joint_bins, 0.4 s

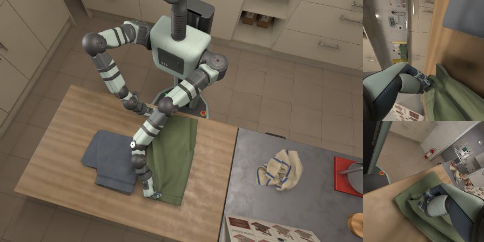R joints 125 7 32 115 -7 -22 -96, 347 14 32, 0 0 -100, -42 91 0, 0, tips 13 41 101, 19 48 105, 4 50 105, -10 44 103. L joints 91 -21 -16 32 49 -31 -2, 689 242 41, -9 60 -79, -92 -36 -17, 0, tips 18 -39 103, 19 -47 107, 4 -31 101, -10 -38 102. Torso joints 663. Base. Camera 708 350 1142, -34 -16 -93, -48 88 3

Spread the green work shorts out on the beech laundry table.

128 128 128 128 128 128 128 0 128 128 128 128 128 128 128 128 128 128 128 128 129 129 129 130 127 130 128 0 128 128 128 128 128 128 128 128 128 128 128 128 128 128 128 128
